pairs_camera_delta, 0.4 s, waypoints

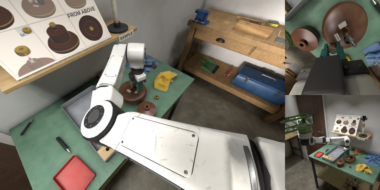R -24 -49 662, 0 59 80, -47 -71 52, 27. Base. Head -40 53. Camera 632, 0 -60 -80

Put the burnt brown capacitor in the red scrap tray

position x=-64 y=+109 z=-79 rotation rx=-0.4 ry=+12.9 rz=+17.1 grip=-11 | base forward=+0 left=+0 turn_left=+0.0
